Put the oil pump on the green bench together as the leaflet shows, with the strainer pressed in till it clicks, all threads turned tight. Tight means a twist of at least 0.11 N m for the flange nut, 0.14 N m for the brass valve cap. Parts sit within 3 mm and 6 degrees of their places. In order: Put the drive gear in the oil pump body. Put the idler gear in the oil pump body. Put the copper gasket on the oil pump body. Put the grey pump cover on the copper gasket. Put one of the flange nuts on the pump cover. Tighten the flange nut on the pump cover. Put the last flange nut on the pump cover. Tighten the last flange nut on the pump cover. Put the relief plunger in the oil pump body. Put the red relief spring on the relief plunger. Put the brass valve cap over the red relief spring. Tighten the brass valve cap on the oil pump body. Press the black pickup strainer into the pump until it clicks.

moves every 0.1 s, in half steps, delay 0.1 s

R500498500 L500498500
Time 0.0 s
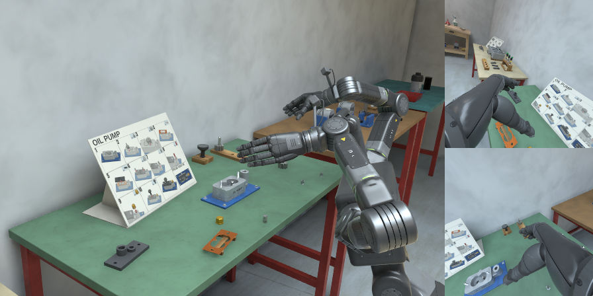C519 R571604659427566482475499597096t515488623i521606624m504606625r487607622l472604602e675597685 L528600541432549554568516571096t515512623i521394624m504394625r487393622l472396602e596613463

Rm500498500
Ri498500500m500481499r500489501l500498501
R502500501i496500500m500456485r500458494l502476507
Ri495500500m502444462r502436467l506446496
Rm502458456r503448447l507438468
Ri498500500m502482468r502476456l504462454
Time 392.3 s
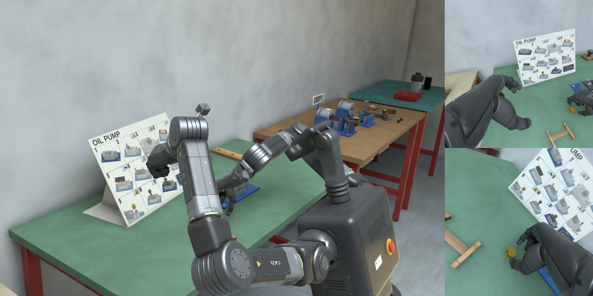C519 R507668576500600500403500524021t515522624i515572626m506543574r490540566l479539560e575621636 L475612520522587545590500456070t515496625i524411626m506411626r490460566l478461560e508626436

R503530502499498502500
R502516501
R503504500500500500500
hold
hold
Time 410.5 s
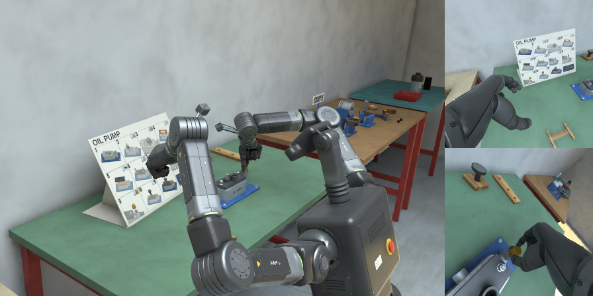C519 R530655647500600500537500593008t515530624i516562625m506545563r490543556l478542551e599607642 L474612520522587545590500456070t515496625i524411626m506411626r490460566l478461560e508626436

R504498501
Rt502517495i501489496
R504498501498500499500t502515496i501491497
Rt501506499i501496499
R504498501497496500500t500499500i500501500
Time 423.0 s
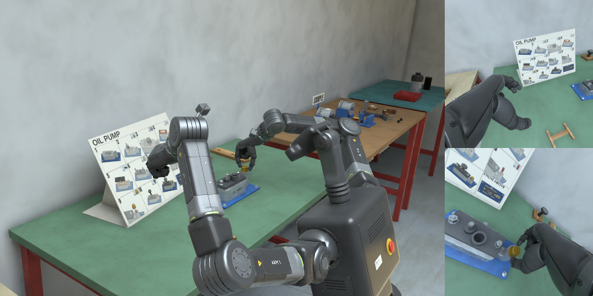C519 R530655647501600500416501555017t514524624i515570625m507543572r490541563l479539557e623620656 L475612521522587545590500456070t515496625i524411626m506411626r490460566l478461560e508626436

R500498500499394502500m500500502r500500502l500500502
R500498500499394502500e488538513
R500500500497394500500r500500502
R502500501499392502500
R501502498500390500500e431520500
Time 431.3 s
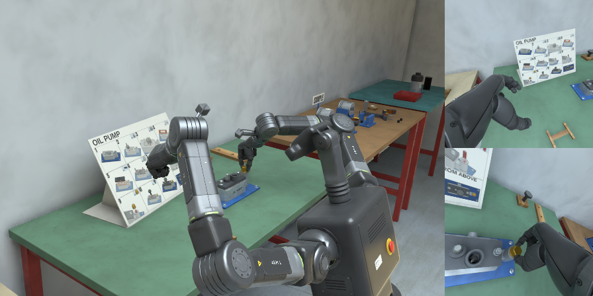C519 R529656647500600500457500590005t508533623i517561626m506545563r490543556l478542551e616615653 L474612520522587545590500456070t515496625i524411626m506411626r490460566l478461560e509626436

R506496502498538499500
R506496502500536500500t518542476i509457474
R506496502501524498500
hold
hold
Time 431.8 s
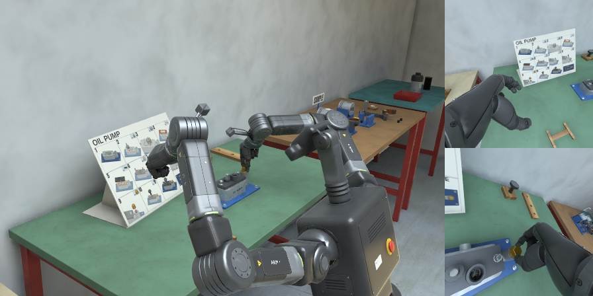C519 R529656647500600500481500598005t508533623i517561626m506545563r490543556l478542551e610612650 L474612520522587545590500456070t515496625i524411626m506411626r490460566l478461560e509626436

Rt515533485i505466483
Rt506512497i501487496
Rt500499500i500501500
R504498501498500499500i499502500
Rt500499500i499502500
R504494501t500499500i500502500
R503478500t501494500i500505500m500499502r500499501l500499501
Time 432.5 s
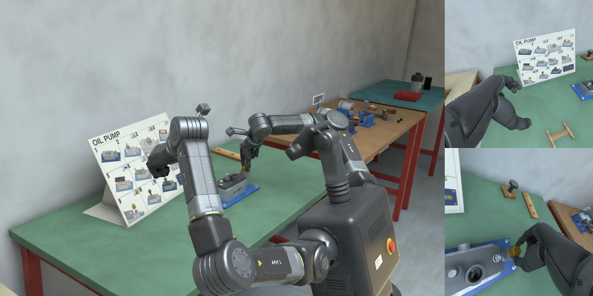C519 R530656647500600500482500598010t508530624i516564626m506545563r490543556l478542551e609612650 L475612520522587545590500456070t515496625i524411626m506411626r490460566l478461560e509626436

R503460500t504492500i499508499m500499505r500498504e501482488
R503452500t505494500i499505499m500500506r500499504l501498505
R503454500t505498501i499501500m500500506r500499507l501499504
R503470500m500500506
Rt502501500m500499505r500499505l501498503
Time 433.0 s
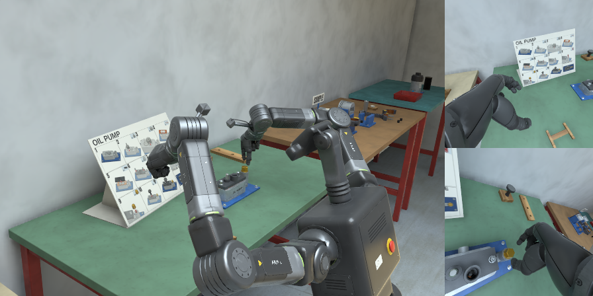C519 R530647647500600499482501598020t513523624i516571625m506545569r490541561l479540555e610608647 L475612520522587545590500456070t515496625i524411626m506411626r490460566l478461560e509626436

Rt501501500r500500502l501499503
Rr500500502
B500499501
Rl500500501 B501492509
Rl500500501 B504480523
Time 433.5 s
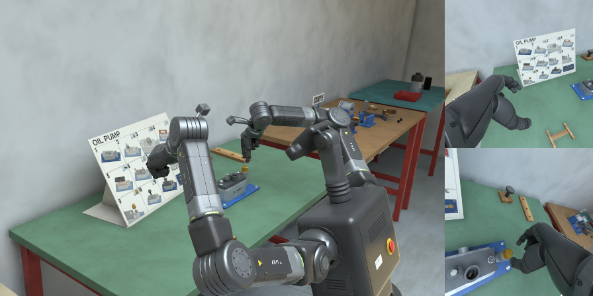C519 R530646647500600499482501598018t515524624i515570626m506543574r490540566l479539558e609608647 L475612520522587545590500456070t515496625i524411626m506411626r490460566l478461560e509626436

B507466540
B509453553
B511445562
B513441567
B513440568
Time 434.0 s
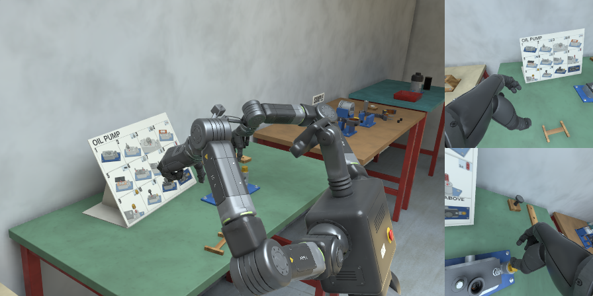C519 R520646651500600499467501594018t515524625i515570626m506543574r490540566l479539559e599608663 L484612517515587547595500470070t515496625i524411626m506411626r490460566l478461560e530625439

B512445563
B510454553
B507466540
B504480524
hold
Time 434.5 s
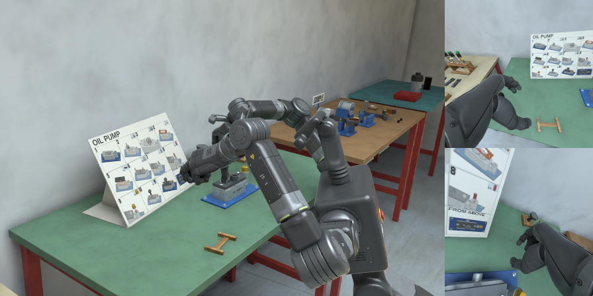C519 R504646654501600499448501585018t515524625i515570626m506543574r490540566l479539559e578608681 L497612516505587549600500491070t515496625i524411626m506411626r490460566l478461560e559626448

hold
hold
hold
hold
hold
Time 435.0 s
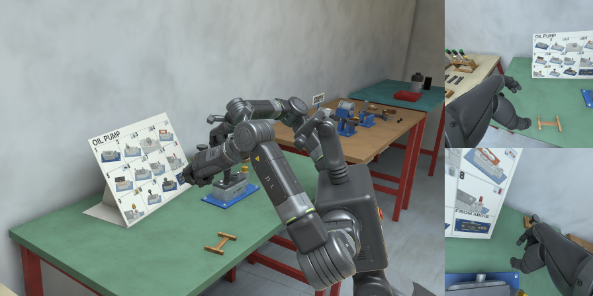C519 R502646652501600500447500585018t515524625i515570626m506543574r490540566l479539559e576608682 L498612514504587550600500493070t515496625i524411626m506411626r490460566l478461560e561626448

hold
hold
Ri500501500m500500501
Rt500494501i500508501m499501508
Rt500481501i500521501m499507527
Rt500470500i503528500m498532546
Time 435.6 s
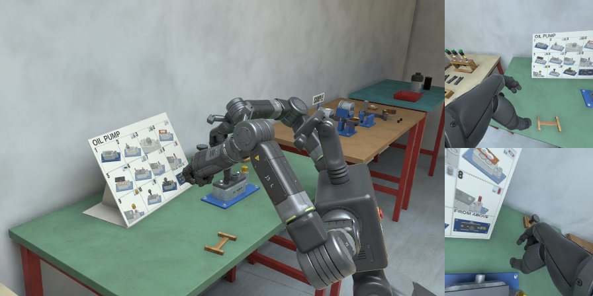C519 R502646653501600500447501585023t515521625i516575626m506543579r490540566l479539559e576608682 L498612514504587550600500492070t515496625i524411626m506411626r490460566l478461560e561626448

Rt501471498i506525498m501555542
Rt501481497i505514497m503550523
Ri503507498m501531504
Rt500497499i503503499m500515499
Rm499508500
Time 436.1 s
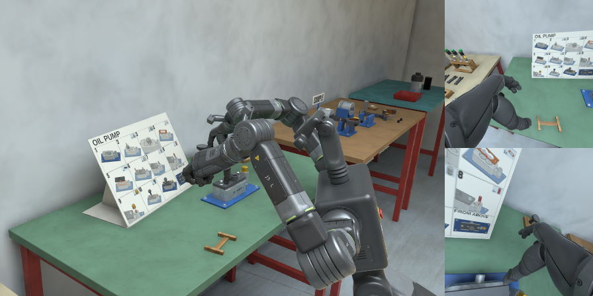C519 R502646653501600500447501585096t515489623i522603625m507600625r490540566l479539559e576608682 L498612514504587550600500492070t515496625i524411626m506411626r490460566l478461560e561626448

R503496507498500503500t500504501i502496500m500493500
R499494519494498508500t500509501i501490500m500487500
R495490538490494515500t500514501i500490500m500488500
R493486559485492521500t500513500i500493499m500490500
R489486578483490524500t500510500i500493499m500495500
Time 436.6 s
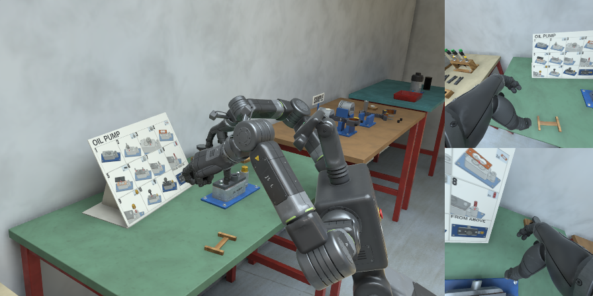C519 R501644658493600494444501583078t515499624i524593626m506592625r490540566l479539559e580610686 L498612514504587550600500492070t515496625i524411626m506411626r490460566l478461560e561626448

R483488593483486524500i500496500m500495500
R478494603485484521500i500496500e550548548
R477500604491484516500t500506500i500499500m500497500r500500499e539540535
R476506603497486508500t499501500m500499500r499500500e521532522
R474512602503486500500i500499500
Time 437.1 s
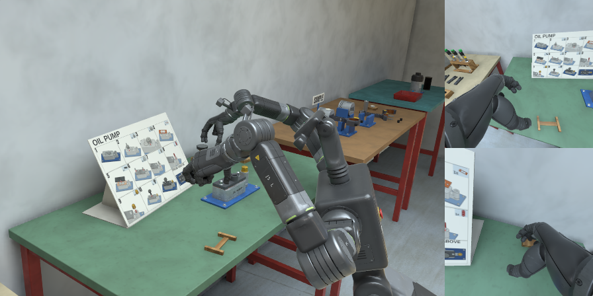C519 R495643682479596480434501575062t515509624i524587625m506586625r490540566l479539559e592622699 L498612515504587550600500492070t515496625i524411626m506411626r490460566l478461560e561626448

R472518601510486493500t500498500m500501500
R473524593518486486500
R475526583520488482500r501500500
R478526568523492482500
R483522552522494483500
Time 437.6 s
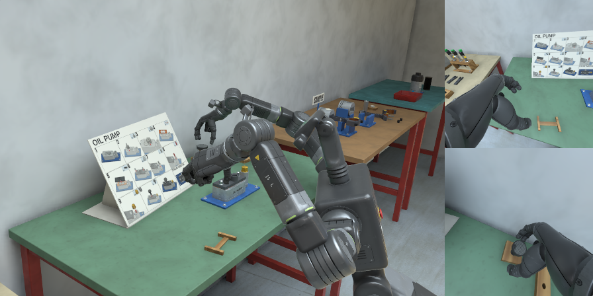C519 R488649707491599489425501567064t515508624i524587625m506586625r490540566l479539559e588626699 L498612515504587550600500493070t515496625i524411626m506411626r490460566l478461560e561626448

R487516535516496487500
R495508521511498491500
R500502510
R502498501
Re502494497
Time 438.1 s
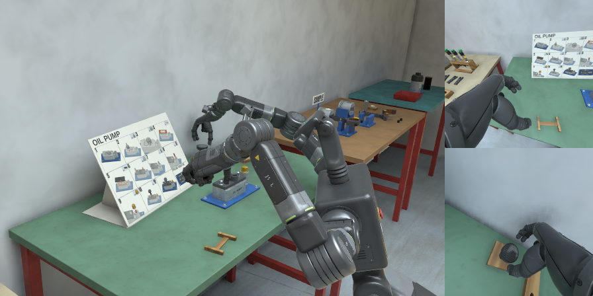C519 R486653714500600500424500565064t515508624i524587625m506586625r490540566l479539559e581626696 L498612515504587550600500492070t515496625i524411626m506411626r490460566l478461560e561626448

hold
hold
hold
R502512497
R501526496
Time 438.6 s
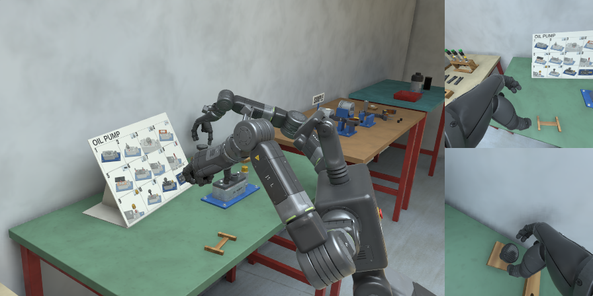C519 R486653714500600500424500565064t515508624i524587625m506586625r490540566l479539559e582625696 L498612515504587550600500492070t515496625i524411626m506411626r490460566l478461560e561626448

R501532498
R501526498
R503512500
hold
R503498500
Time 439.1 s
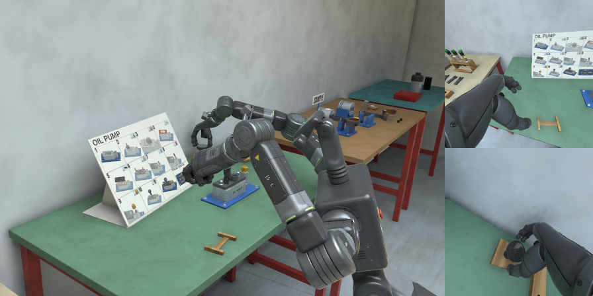C519 R486659714500600500424500565064t515508624i524587625m506586625r490540566l479539559e582628697 L498612515504587550600500492070t515496625i524411626m506411626r490460566l478461560e561626448

hold
Rt500503500i500497500m500497500
R503498500500498500500t500505500i500495500m500495500
Rm500495500
Rt500504500i500495500m500495500
Rt500504500i500495500m500495500
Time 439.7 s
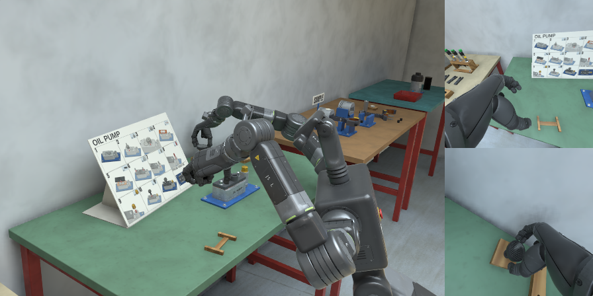C519 R486659714500600500423500564055t515512624i524582625m506582625r490540566l479539559e583628698 L498612515504587550600500492070t515496625i524411626m506411626r490460566l478461560e561626448

Rt500504500i500495500m500495500
Rt500504500i500495500m500495500
Rt500504500i500495500m500495500
Rt500499500i500499500m500495500
Rt500512498i499495499m500495499r500500499
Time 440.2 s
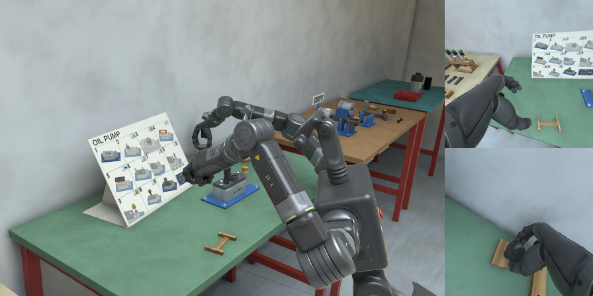C519 R486659714500600500423500564045t515515625i524576626m506575625r490540566l479539559e583628698 L498612515504587550600500492070t515496625i524411626m506411626r490460566l478461560e561626448

Rt502526494i499489497m500490496r500500497l500501498
Rt503538489i498483496m499485494l501500497
Rt503535490r500500497
R502494501t503536489i498481496m499483495r500500497l501500498
R503478500l500500498
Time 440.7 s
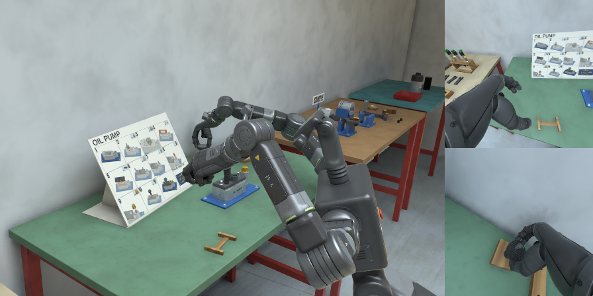C519 R486659714500600500423500564042t515518624i523575625m506574625r491540563l480539556e583628698 L498612515504587550600500492070t515496625i524411626m506411626r490460566l478461560e561626448

R503458495r499500497l500500498
R509442477500496500500
R517438458500488500500r500500497l500501498
R528444434500482500500e521474498
R535450417500478500500
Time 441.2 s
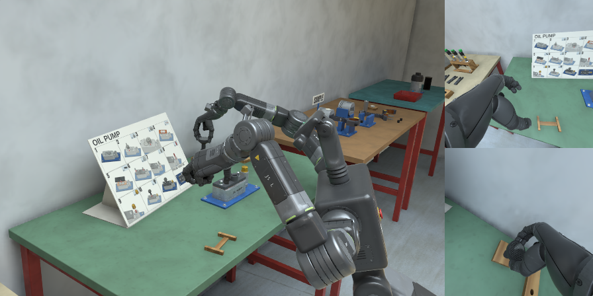C519 R488648708500600500420500560042t515518624i523575625m505574625r490540559l479540553e583624696 L498612515504587550600500492070t515496625i524411626m506411626r490460566l478461560e561626448

R537456406500474500500r500501498l500501498
R539464405500472500500
R540470403500474500500
R539472400498474499500t502535489r499501499l500501499e514486498
R541476401498474499500
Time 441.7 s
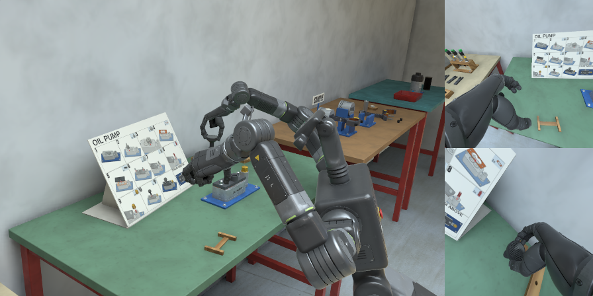C519 R498639683500600501408499540042t515518624i523575625m505574625r490541557l478541551e589620697 L498612515504587550600500492070t515496625i524411626m506411626r490460566l478461560e561626448

R539478400498472499500e498498499
R542478400498472499500r500502499
R541480401498472499500
R541486401498474499500
R538488402500476500500
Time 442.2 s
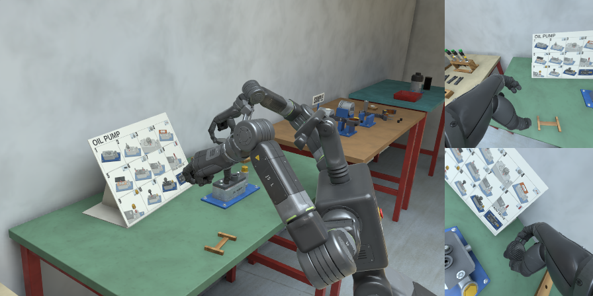C519 R508633657500600500401500516041t514518624i523575625m505574625r490543556l478542551e590618696 L498612515504587550600500492070t515496625i524411626m506411626r490460566l478461560e561626448

R538494402500476500500e478494487
R537498406498478499500e475496487
R534506414498482499500
R532506424497484500500
R524516446497488500500
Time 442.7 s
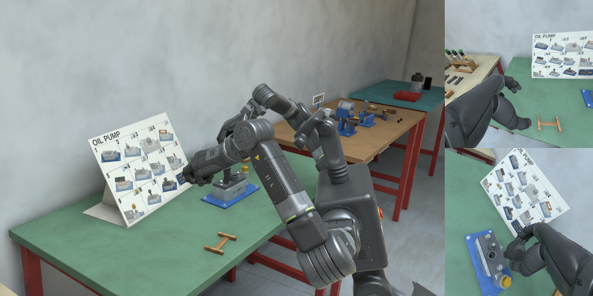C519 R517633633500600501400500497041t514518624i523575625m505574625r490543556l478542550e585615693 L498612514504587550600500492070t515496625i524411626m506411626r490460566l478461560e561626448

R513520475
R506516492500498500500
hold
hold
hold
R502504504
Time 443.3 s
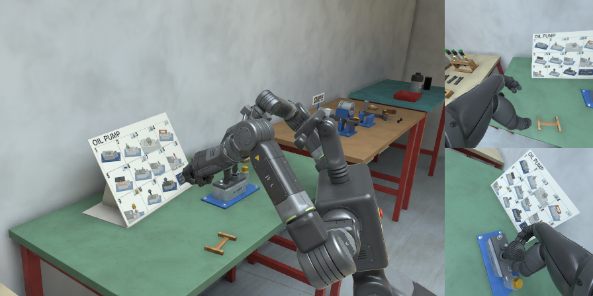C519 R519637627500600500400500493041t514518624i523575625m505574625r490543556l478542550e584616692 L498612514504587550600500492070t515496625i524411626m506411626r490460566l478461560e561626448

R501512506
R500516503
R502514501
R502514501501500498500
R503514502
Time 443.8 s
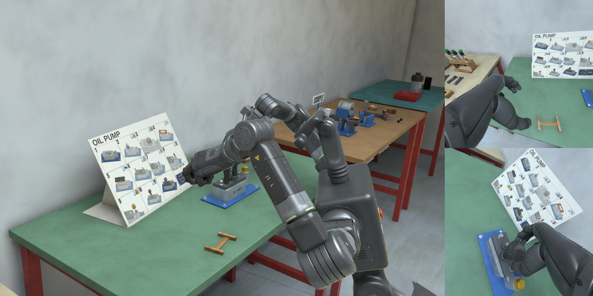C519 R519640627500600500400500493041t514518624i523575625m505574625r490543556l478542550e584617693 L498612514504587550600500492070t515496625i524411626m506411626r490460566l478461560e561626448

R503512502
R503510502
R502510501
R503510500
R502514501
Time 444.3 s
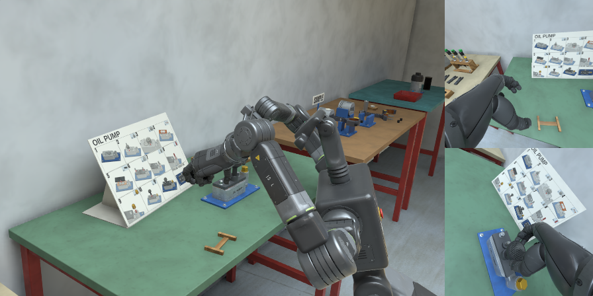C519 R519643627500600500400500493041t514518624i523575625m505574625r490543556l478542550e583618693 L498612514504587550600500492070t515496625i524411626m506411626r490460566l478461560e561626448

R502518501
R502522501e507502505
R502526501e504506505
hold
hold
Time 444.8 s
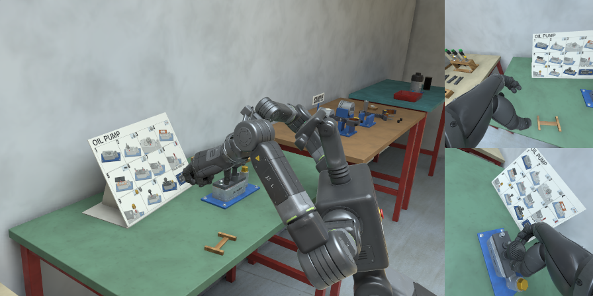C519 R519643627499600500400499493041t514518624i523575625m505574625r490543556l478542550e584618694 L498612514504587550600500492070t515496625i524411626m506411626r490460566l478461560e561626448

hold
R502516501
R502510501
R502502501
R503496502
R503490502
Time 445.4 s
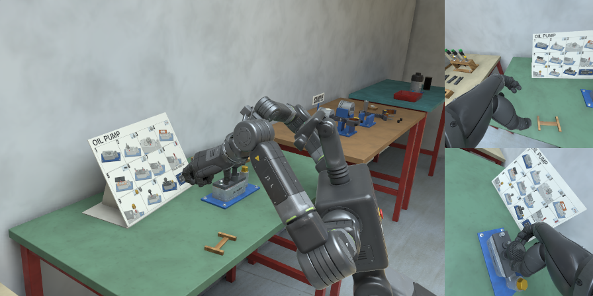C519 R519643627501600500400501493041t514518624i523575625m505574625r490543556l478542550e584618693 L498613514504587550600499492070t515496625i524411626m506411626r490460566l478461560e561626448

R504486501
R504486501
R504486501
R503486500499500502500
hold
hold
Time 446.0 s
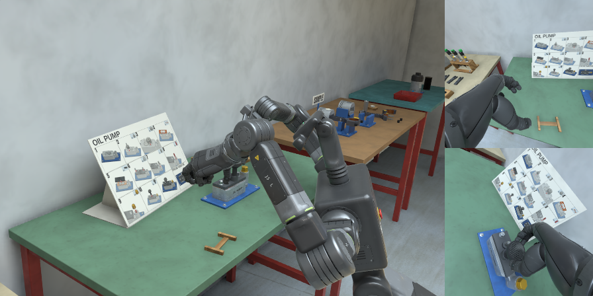C519 R519643627501600500400501493042t514518624i523575625m505574625r490543556l478542550e584618693 L498612514504587550600500492070t515496625i524411626m506411626r490460566l478461560e561626448

R503492500
R502496501
R502498501
hold
hold
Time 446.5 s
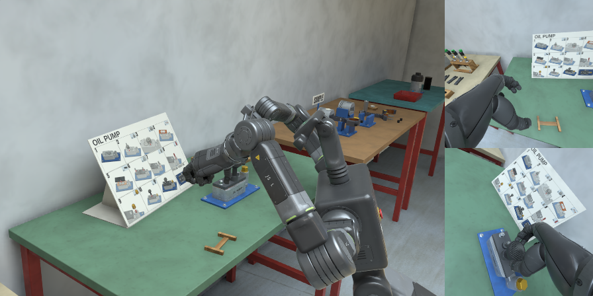C519 R519643627500600500400500493042t514518624i523575625m505574625r490543556l478542550e584618693 L498612514504587550600500492070t515496625i524411626m506411626r490460566l478461560e561626448

Rt501519496i499490498m500491497
Rt500501500i500501500m500500501
Rt500499500m500501500
R504498501500498500500t500499500i500502500m500502500
R504498501t500499500i500502500m500502500
R502496501500500500500t500498500i500503500m500502500
R502476501t500493500i500508500m500508500r500498504l500499503
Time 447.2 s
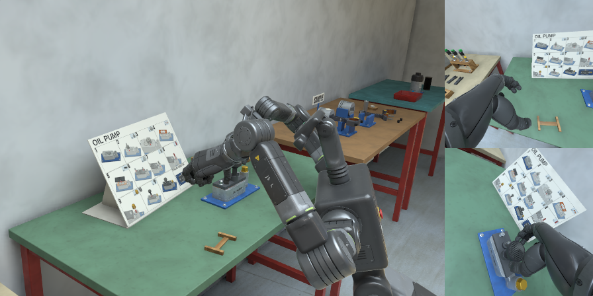C519 R519643627500600500400500492047t514515624i523578625m505577626r490543556l478542550e584618694 L498612514504587550600500492070t515496625i524411626m506411626r490460566l478461560e561626448

R507452505498500499500t501493500
R515436520488500499500t501496500i500504500m501505499r500498507l501498506e522488503
R525432537477500498500r500500504l500499503
R533438553468500497500r500500504
R537448558465500497500r500500502l500500502
